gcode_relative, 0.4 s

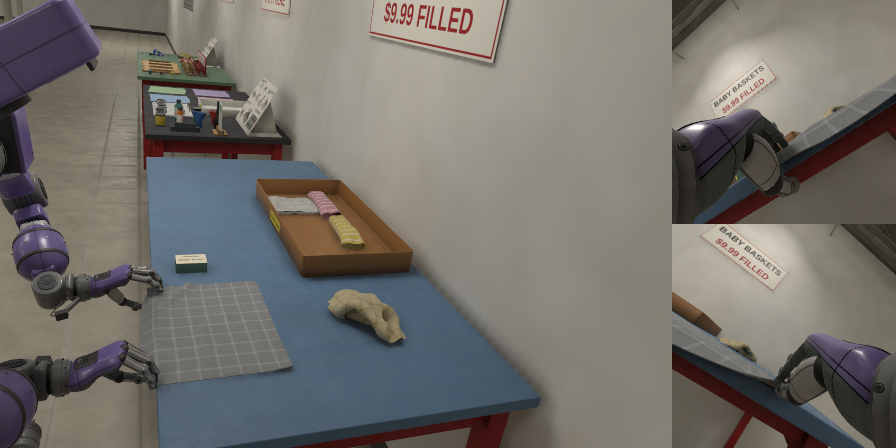R 386 -144 13, 82 0 -57, 57 0 82, 0, tips 16 41 123, 22 53 125, 4 49 124, -13 47 122. L 392 191 -14, 82 0 -57, -57 0 -82, 46, tips 15 -17 124, 21 -78 126, 4 -78 126, -13 -77 122. Base. Camera 373 -1010 694, 34 86 -37, 94 -32 12

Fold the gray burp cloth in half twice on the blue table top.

T2 G91 G1 X1.1 Y-2.8 Z2.5 A0.0 B0.0 C0.0 S40.4
T2 M100 (thumb) -0.1 -1.8 0.0
T2 M100 (index) 0.0 0.2 -0.3
T2 M100 (middle) -0.1 -0.6 -0.4
T2 M100 (ring) 0.0 3.2 0.0
